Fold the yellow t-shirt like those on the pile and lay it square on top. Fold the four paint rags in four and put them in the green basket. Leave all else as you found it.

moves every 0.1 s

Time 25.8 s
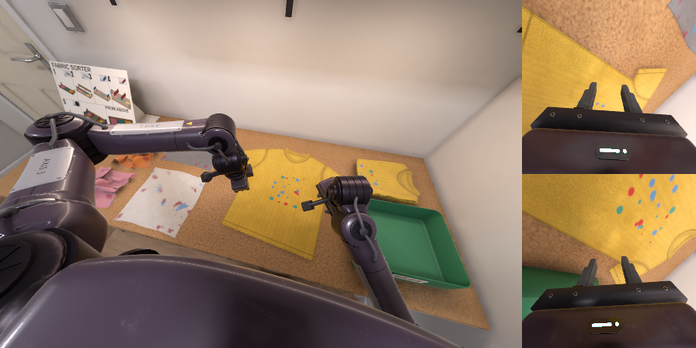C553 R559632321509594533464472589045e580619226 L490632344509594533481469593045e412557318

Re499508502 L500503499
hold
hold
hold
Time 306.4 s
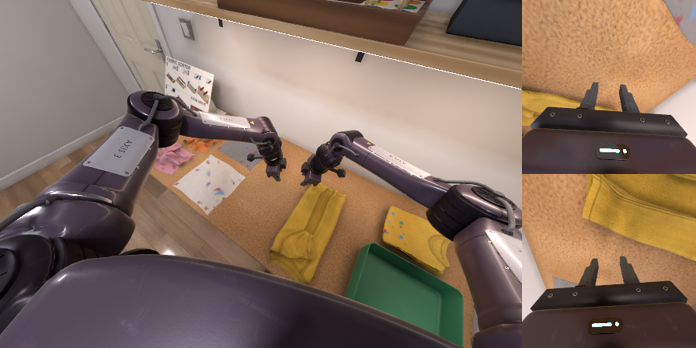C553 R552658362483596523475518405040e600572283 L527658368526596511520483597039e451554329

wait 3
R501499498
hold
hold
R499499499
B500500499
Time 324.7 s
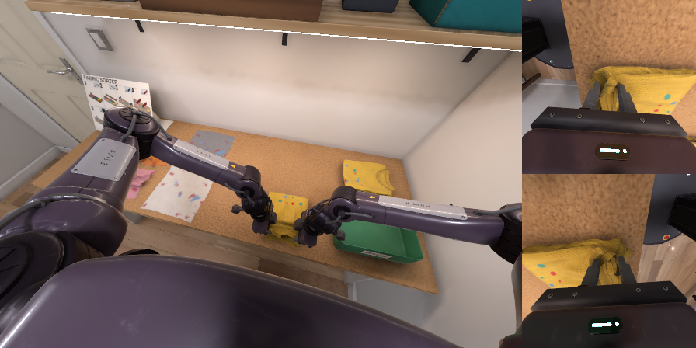C553 R539668306479597509473503404034e615567272 L514668313523597497526496596033e435561327

R499500497499500500500 L499499497499500501500
R499500495498500501500 L499500495498500500500
R498500493497500501500 L498501493497501501500
R497500490496499501500 L497500490496501501500
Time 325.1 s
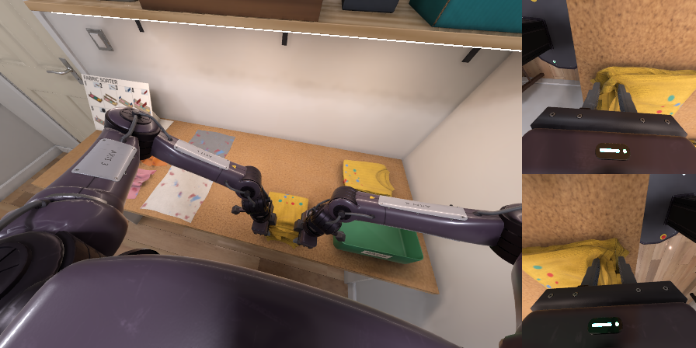C553 R539669304478597506473500404034e615568272 L513669311522597494527500596033e436561327

R497500488495499501500 L497500488495500501500
R496501486496500501500 L496501485496500501500e502499501
R495501483 L495501483498501501500e502499501
R495501481499499500500 L495501482
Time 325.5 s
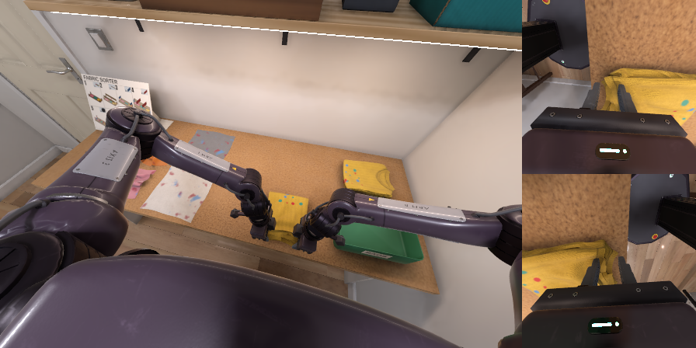C553 R537669298477597501474495404034e615568271 L512669305520597489527505596033e436561327

R496501483499500500503 L495501483499500500503
R497500488e500499500 L497500488
R499497493501500500507 L498498493501500500508
R501491498503500500500 L498491498503500499500
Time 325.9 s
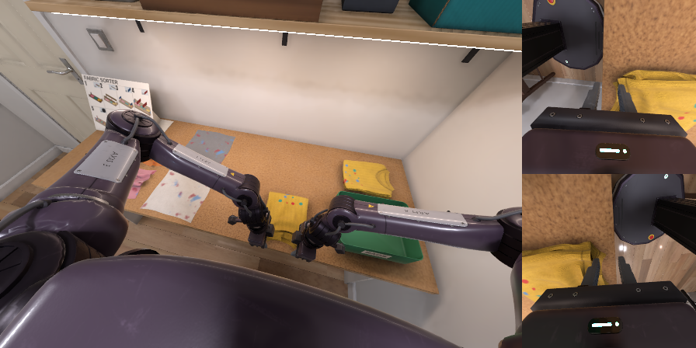C553 R536669293477597501474494404034e616569271 L510669300520597489527505596033e436562327

R502486500504500499512 L498485500504499499513
R503484501505500498500 L499484502505499499500
R504486502506501497505 L499486503506500500505
R504489504506501496500 L499489506507499501500
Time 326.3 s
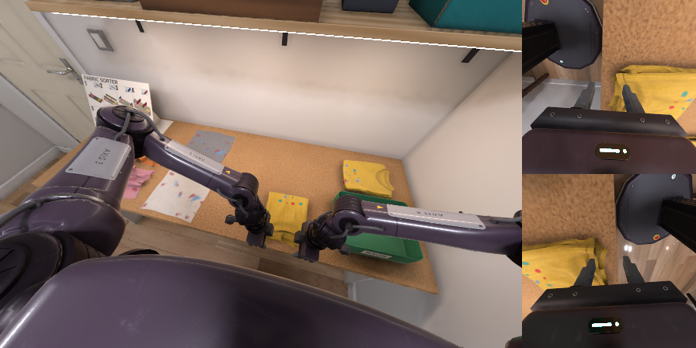C553 R538663293480598508473502404051e618566269 L510663301521598496527498596051e433559327

R504492507506501495500 L501492508508499501500
R504495508506501496500 L501495508507499500500
R503497506505500497503 L501496507506500500503
R502498504503500498500 L500498505504500501500
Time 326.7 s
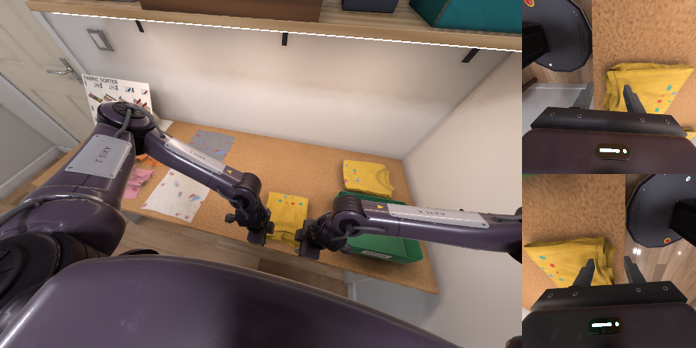C553 R539661297486598517473512405054e617565270 L510660305521598507525488596054e435558327

R502498502 L500499503502500500500
R501499501501500499500 L500499501501500500500
hold
hold
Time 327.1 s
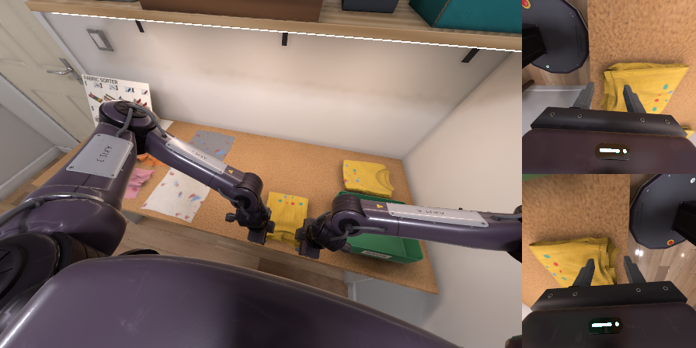C553 R540660298487597518473514405054e617565271 L510660306520598508525486596054e436557328

hold
R500498500 L500499500501499501500
R501497501500499501505 L500497501501499503500
R503496503500498502500 L500496503501498506500
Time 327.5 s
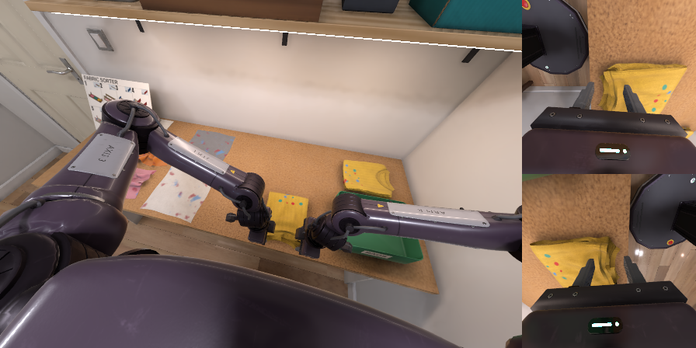C553 R540660298486597518473514405054e618564270 L510660306518598509525486596054e438557328

R505495505501497502506 L500495504502497507500
R504496504501497502500 L500496503502498506500
R502497502 L499497501501499505500
L499498500
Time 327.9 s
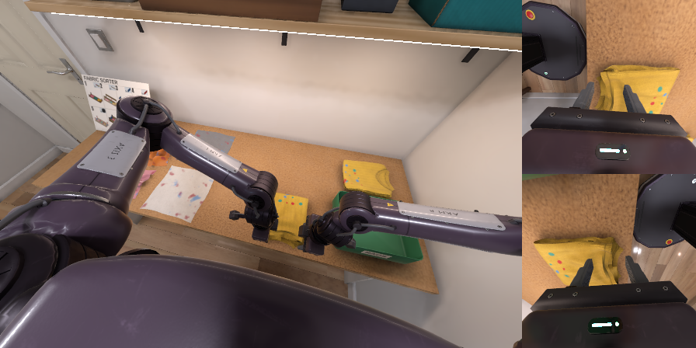C553 R541658300483597518476514404060e620563267 L510658308509599512523486596054e445556329

hold
hold
hold
hold
hold
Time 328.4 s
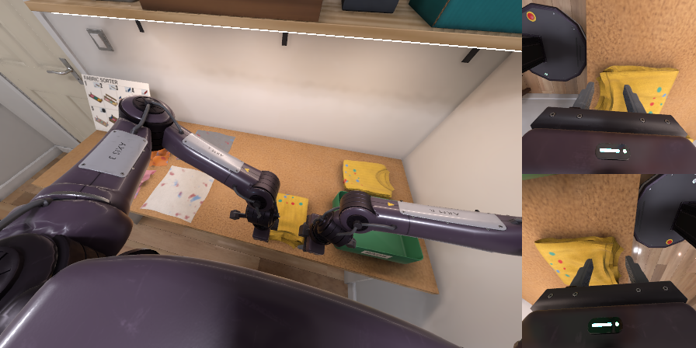C553 R542658300483597518476514404060e620563267 L510658308508599512523486596054e445556329

R499502499e499500502 L499502499e501499500
R499508499e499506502 L499508499e501506500
R500516500e499514501 L500516500e501515500
R500521499e499519501 L499521500e500520500
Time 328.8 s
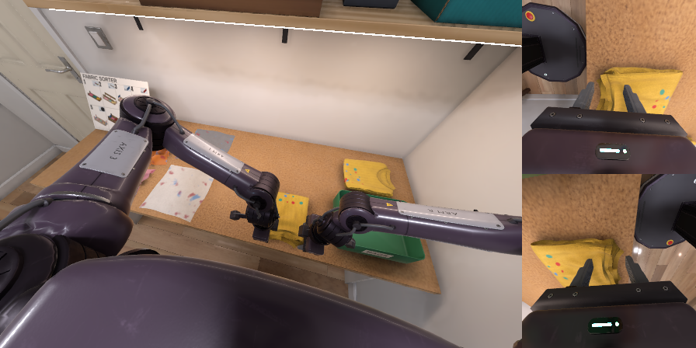C553 R542659300483597518476514404060e620563268 L510659308508599512523486596054e446556329

R500521499e500521501 L499521499e500521500
R499520500e500521500 L499520499e500521500
R499516499e500518500 L500516499e499518500
R499508499e501512500 L500508499e499512500
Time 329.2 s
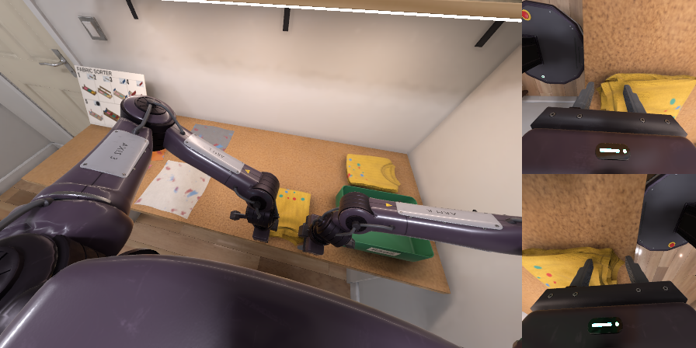C553 R542660300483597518476514404060e620563268 L510659308508599512523486596054e446556329

L499502499e500504500
hold
hold
hold
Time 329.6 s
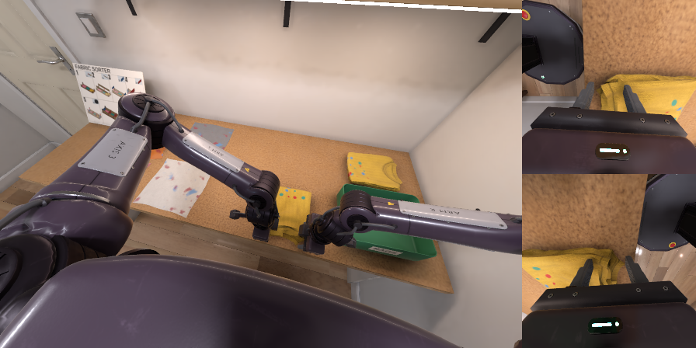C553 R542658300483597518476514404060e620562268 L510658308508599512523486596054e446555329

R500501499
L500501499
R499502499 L500502499
R499503499 L499503499
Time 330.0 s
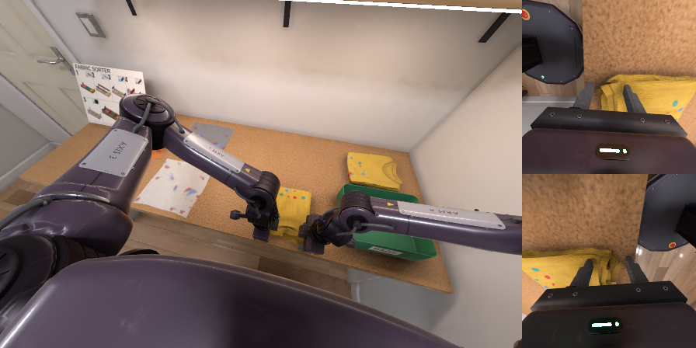C553 R542659300483597518476514404060e620562268 L510659308508599512523486596054e446555329

R499504499500499500500 L499503499
R499504499 L500504499
R499504499 L500504499
R499503500 L500503499
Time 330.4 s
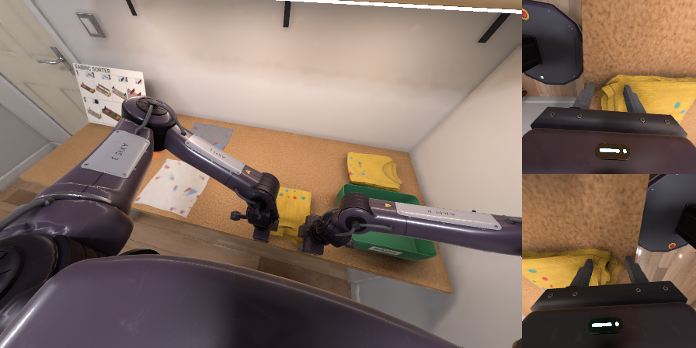C553 R541660300483597518477514404060e620563268 L510660308508599512523486596054e446556329

R499504500 L500502499
L499502499
hold
L499502499500500499503
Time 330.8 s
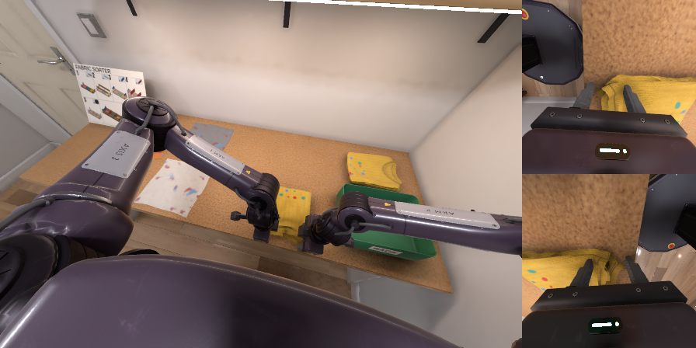C553 R541660300483597517477513403060e619563268 L510660308508599512523486596054e446557330

L499502499500500500503
L499502499500500500503
L499502499500500500503
hold
hold
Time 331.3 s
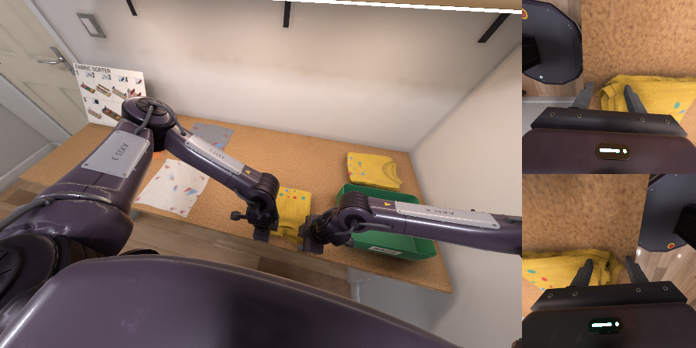C553 R541660300483597517477513403060e619563268 L510660308508599513523486596056e446557330

hold
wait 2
R499504500501500500494 L499502498500500500494
hold
hold
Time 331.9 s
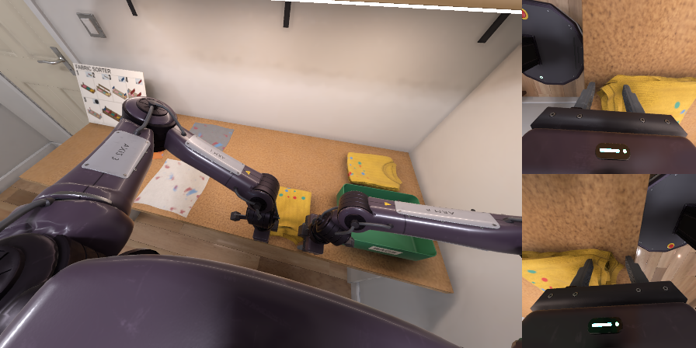C553 R541660300483597516478512403055e619563269 L510660308508599513523486596050e446557330

hold
R500503502
hold
R500503502502501500492 L500502500500500500493
R500503503 L500502501
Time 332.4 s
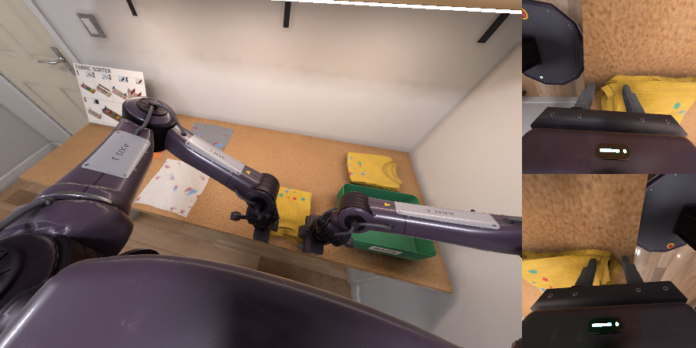C553 R541660300483597517477513403047e620563268 L510660308508599513523486596050e447557330

R500503504501500500493 L500502502500500500487
R501503505 L500502503
R500503504501501500493 L500502504500500499481
R501503505 L500502502
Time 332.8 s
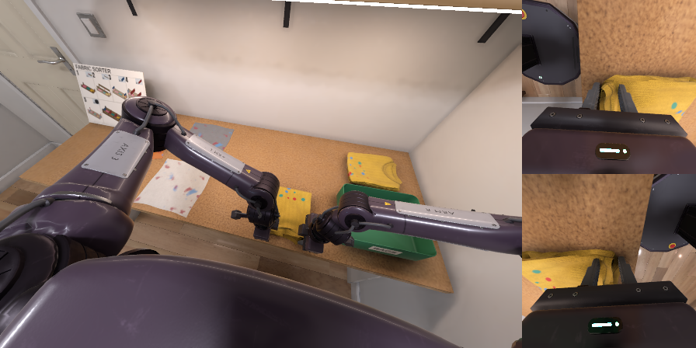C553 R542660302483597518477514404033e619563268 L511661310509599513523485596032e446557330

R500503502500500500494 L499502500500500500493
R501503504 L499502501
R501503503499500500493 L499503501499500501493
R500503504 L500502502
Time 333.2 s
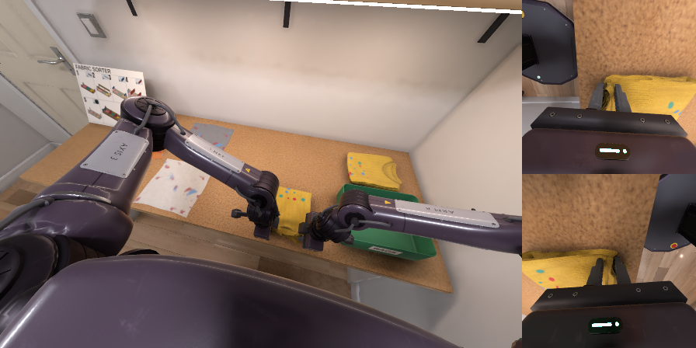C553 R542660303483597518477514404020e619563269 L511660311509599513523485596019e446556330

R500504502500500500493 L499503501499500500493
R501504503 L499503502
R500504502499500500494 L499503502499500500495
R501504503 L500503503
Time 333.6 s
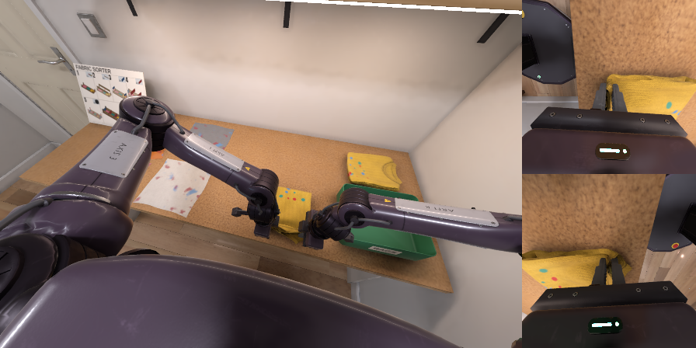C553 R542660305483597519477514404008e619563269 L511660312509599513523486596010e445556330

R501505502 L500504504500500501495
R501505503 L500504505500500501495
R501505504 L499504505
R501505505 L499504505500499500500
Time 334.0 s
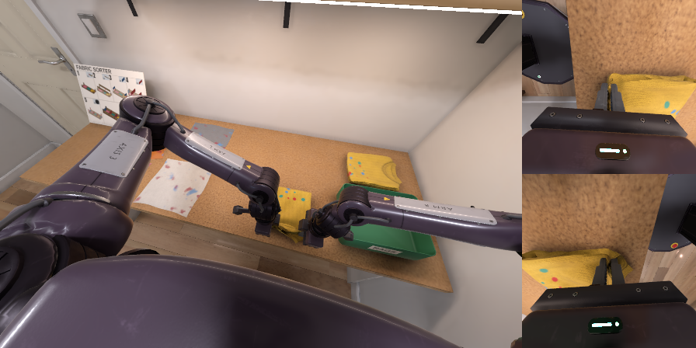C553 R542660306482597518477514404008e619563270 L512660313509599512523486596005e446556330

R501505506 L499505505
L498505504500500500490
R502505504
L498505503
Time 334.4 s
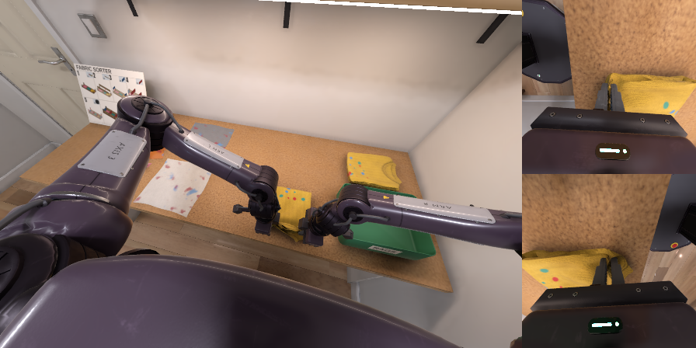C553 R543660307482597517478513403007e619563270 L512660314510599512523486596005e445556330

hold
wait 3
R501504503 L498503503
R501502503 L499501503
R501499503 L499499502
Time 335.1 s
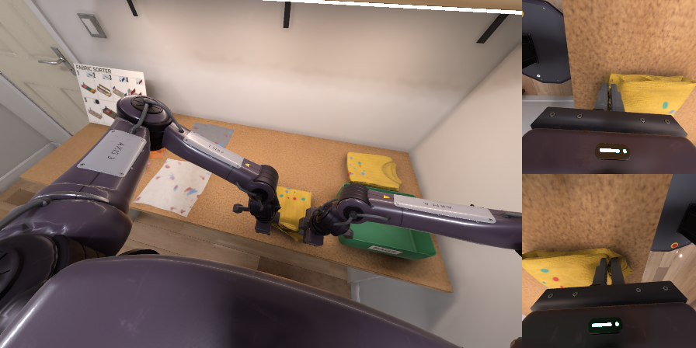C553 R543660307482597517477513403007e619563270 L512660314509599512523486596004e445556330

R501495503 L500495502
R500490502e499492503 L500490502
R500486501 L501486502
R499484501500501500495 L501483504501501500500
